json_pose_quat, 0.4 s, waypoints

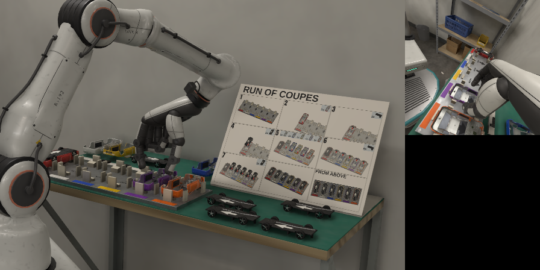R 484 211 63, -19 -10 -98, -49 87 0, 37, tips 21 26 177, 21 107 178, 9 61 105, -14 58 89, -31 56 82. Base. Camera -260 -1224 497, 51 83 -21, 86 -51 5
{"arm": {"position": [0.484, 0.211, 0.063], "rotation": [0.104, 0.251, -0.962, 0.027], "gripper": 0.037, "thumb": [0.021, 0.026, 0.177], "index": [0.021, 0.107, 0.178], "middle": [0.009, 0.061, 0.105], "ring": [-0.014, 0.058, 0.089], "little": [-0.031, 0.056, 0.082]}, "base": [0.000, 0.000, 0.000]}

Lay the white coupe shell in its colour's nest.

{"arm": {"position": [0.494, 0.366, 0.077], "rotation": [0.039, 0.242, -0.969, 0.011], "middle": [0.009, 0.062, 0.106], "ring": [-0.014, 0.057, 0.094], "little": [-0.030, 0.056, 0.084]}}
